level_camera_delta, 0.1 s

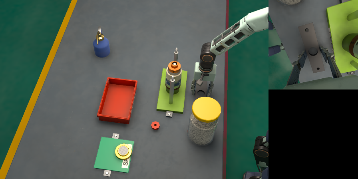R 275 1395 1005, 0 100 -1, -99 0 17, 59. Camera 1416, -3 80 59, 100 4 0

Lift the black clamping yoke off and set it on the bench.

R500501500500500500513
